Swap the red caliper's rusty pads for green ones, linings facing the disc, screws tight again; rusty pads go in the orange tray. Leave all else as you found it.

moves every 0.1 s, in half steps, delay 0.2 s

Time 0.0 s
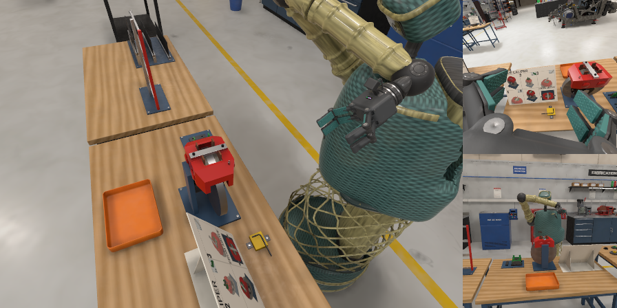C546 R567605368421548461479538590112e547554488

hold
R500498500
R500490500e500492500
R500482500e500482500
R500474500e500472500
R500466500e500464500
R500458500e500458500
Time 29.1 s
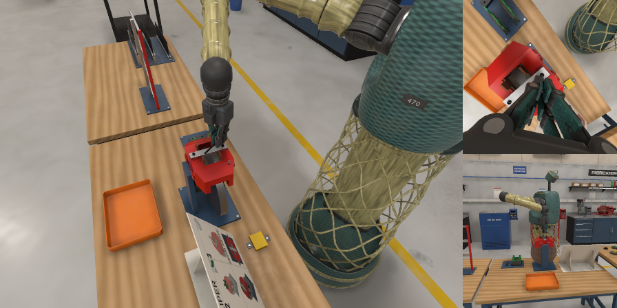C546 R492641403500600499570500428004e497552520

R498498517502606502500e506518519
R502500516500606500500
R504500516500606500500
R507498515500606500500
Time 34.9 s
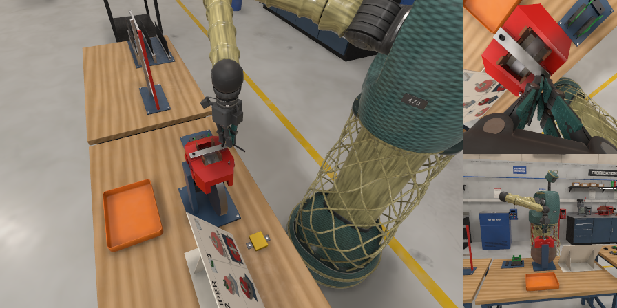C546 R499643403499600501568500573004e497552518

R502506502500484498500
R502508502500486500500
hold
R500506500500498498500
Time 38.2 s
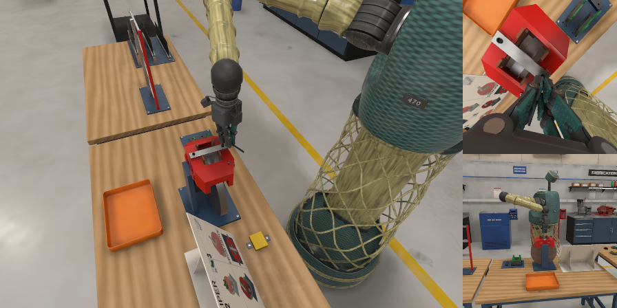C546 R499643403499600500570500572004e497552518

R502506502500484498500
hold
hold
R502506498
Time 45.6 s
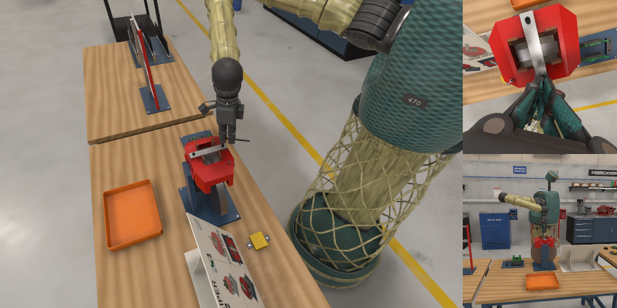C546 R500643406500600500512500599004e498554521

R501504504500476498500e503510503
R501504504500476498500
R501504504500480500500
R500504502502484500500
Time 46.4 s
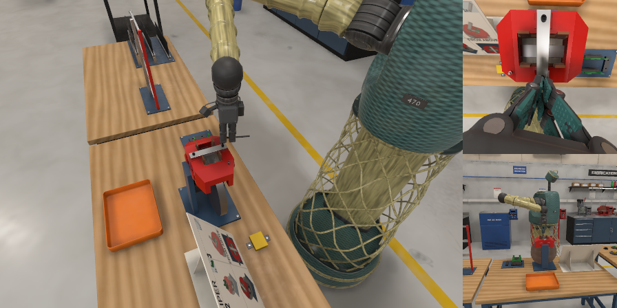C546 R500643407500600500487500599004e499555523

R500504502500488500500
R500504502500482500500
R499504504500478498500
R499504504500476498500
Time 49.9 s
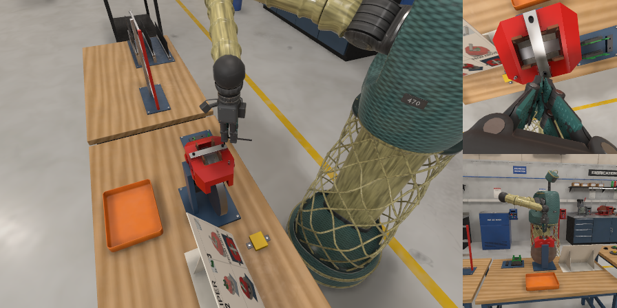C546 R501640404500600500532500595004e497552519

R501500494500532500500
hold
hold
R502498500500500500500
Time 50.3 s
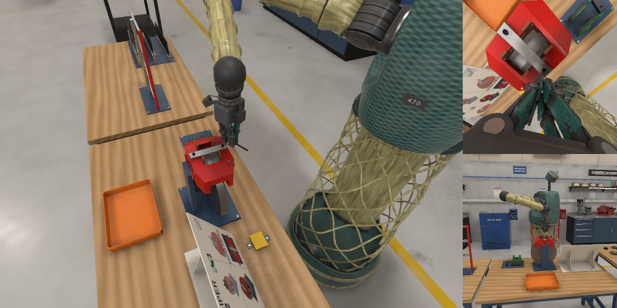C546 R501640401500600500565500576004e496550517

hold
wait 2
R497504505500492500500
R492508510500486500500
R492512512500486500500
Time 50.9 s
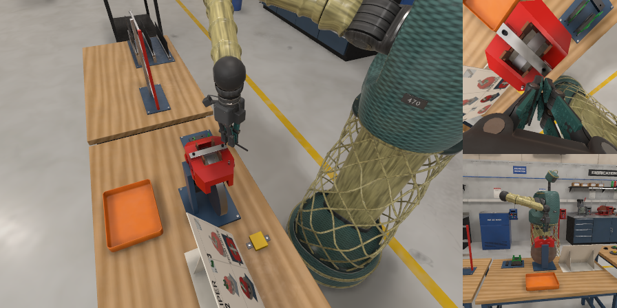C546 R502640401500600500565500576004e496550517

R495514507500490500500
R498510502
hold
hold
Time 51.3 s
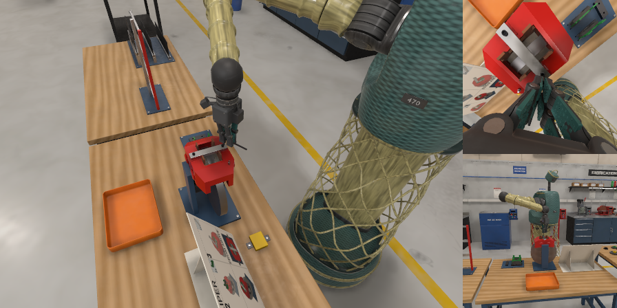C546 R500643404500600500557500582004e497552519

R498502500
R496502501
R497502503
hold
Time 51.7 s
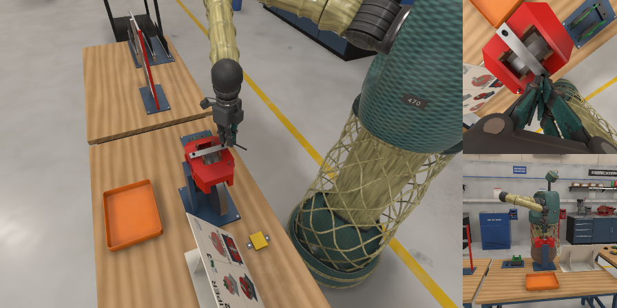C546 R500643404500600500557500582004e497552519

R498502502
R498500500
R500500500
R502502500500500502500
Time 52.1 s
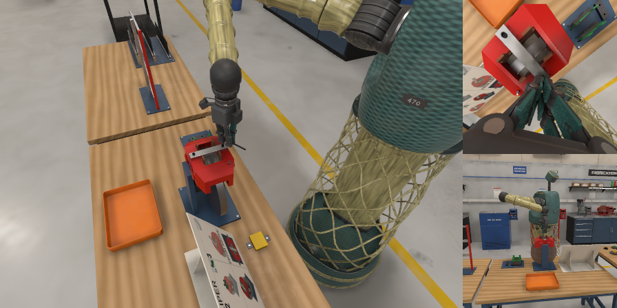C546 R499643404500600500557500582004e497553520

hold
hold
hold
R503500505500458500500
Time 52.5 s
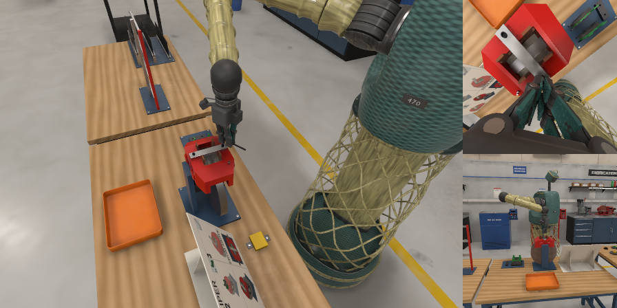C546 R499643404500600500557500582004e497553520

R507500511500416500500
R505500513500398500500e506518519
R503500514500398500500
R499500515502398498500
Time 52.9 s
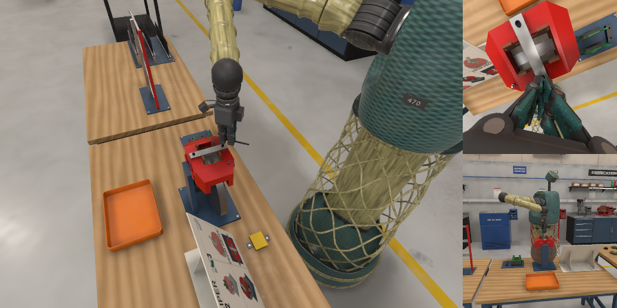C546 R500643406499600500512501599004e498555522

R497500513502400500500
R494500512500400500500
R492500510500398500500
R490498508500398500500
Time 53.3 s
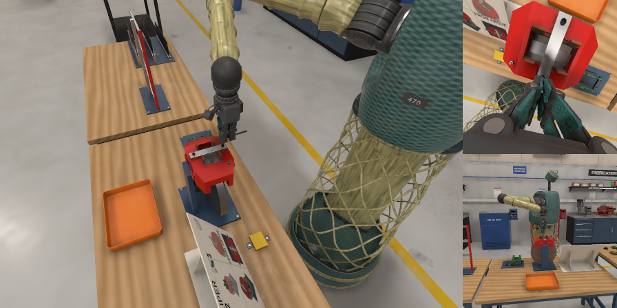C546 R499643409500600500441500581004e500557526

R489498507500402500500
R488498503500402500500
R488498501500400500500
R487498499500398500500
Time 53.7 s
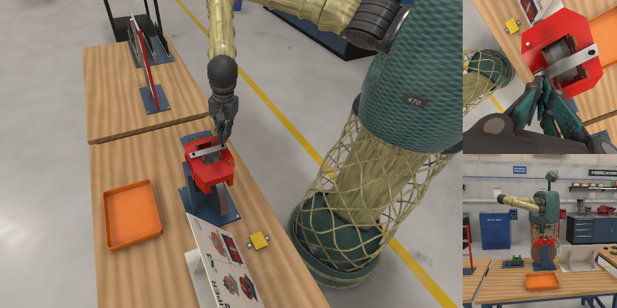C546 R496643411501600500402501519004e501558527

R487498495498398500500
R488498492498400500500e497504497
R490498490498398502500e496498491
R491500488498398502500e495490489
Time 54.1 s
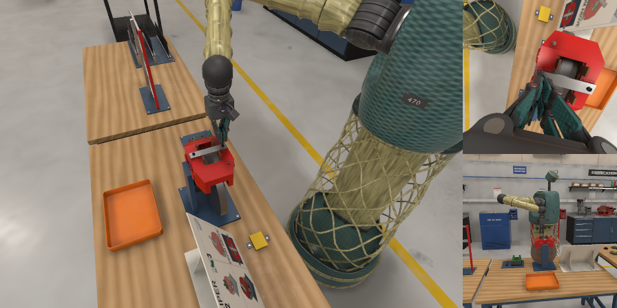C546 R493643410501600500415501447004e500558527

R495500487500398500500e493490485
R496498484500400500500
R498498484500396500500
R502498483498394498500
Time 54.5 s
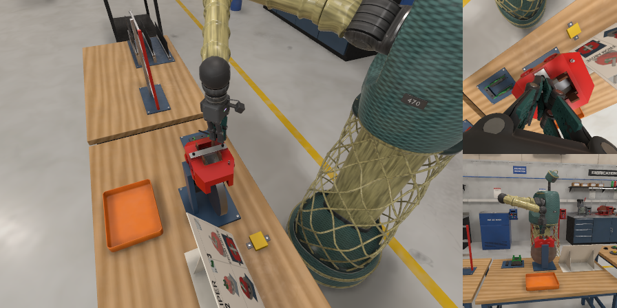C546 R492643408500600500466500406004e499556524

R505498485498394498500
R509498486500394500500
R511498487500392500500
R514498489500392498500
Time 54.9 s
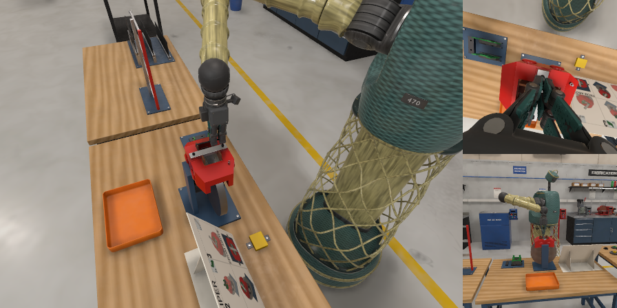C546 R492643404500600500550500413004e497553520

R514498491500392498500
R515498495500400498500e497504497
R512492497500436498500
R504486499500486498500
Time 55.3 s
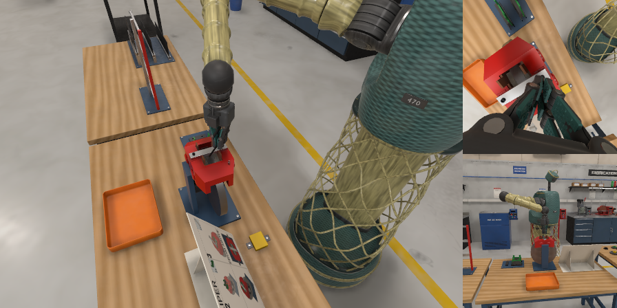C546 R494643402499600500597501474004e496552518

R497488503500542500500
R489492505500584502500
R487496507500602500500
R488498509500606500500
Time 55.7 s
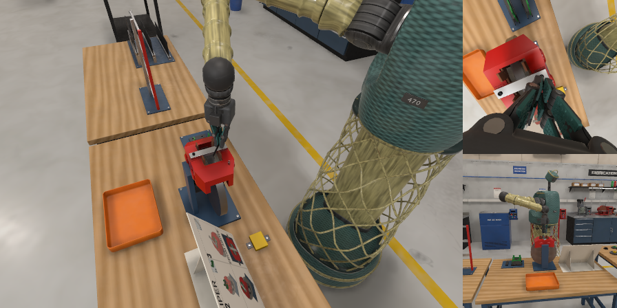C546 R494641403500600500589500454004e497552519

R492500512502606500500
R497500513502606500500
R499500513500606502500
R501498514500606502500
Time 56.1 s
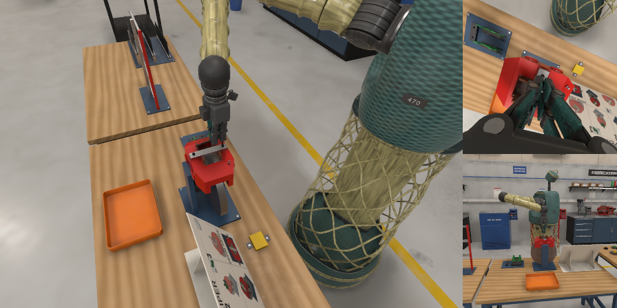C546 R492641405500600500530500405004e498553521

R504498516500606500500e509520521
R505498513500606500500
R509500512500606500500
R510500510500604500500
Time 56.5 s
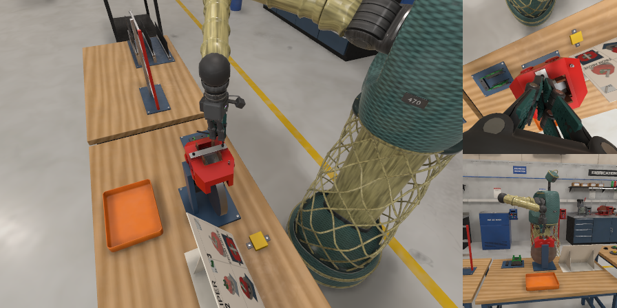C546 R492641409500600500454500411004e500556525

R514500507502600500500
R516498507502602502500
R515498503500600502500
R515498501500602500500
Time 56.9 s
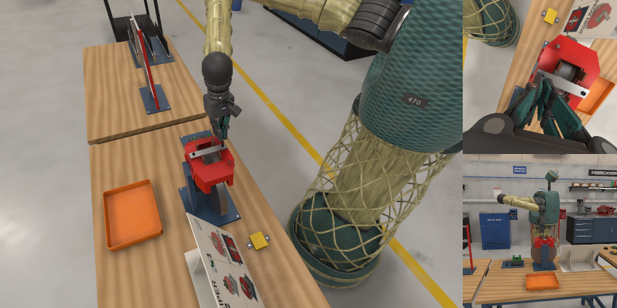C546 R494641411500600500406500467004e501558527

R516500498500602500500
R515500495500602500500
R514500491500602500500e497500495
R514498491500600500500e496498491
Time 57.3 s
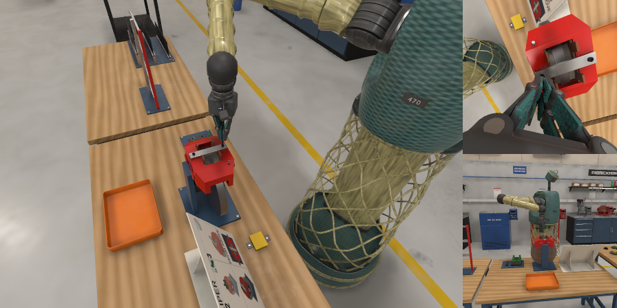C546 R497641410500600500409500541004e501557528

R512498489500602500500e495494487
R507498486500602502500e492488483
R505500485500602500500
R503500485500600500500
